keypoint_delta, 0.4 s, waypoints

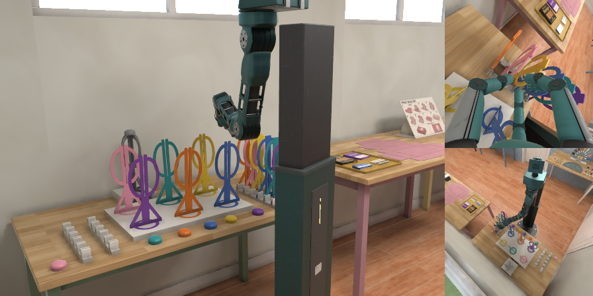R 71 370 1951, 55 72 41, 67 -10 -73, 25, tips 0 -21 152, 18 10 152, -18 10 152. Base. Camera 1416, -1 22 98, 100 2 0

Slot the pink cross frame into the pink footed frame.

R535501529486519485479528468t500500500i500499499m500500500 B500500500
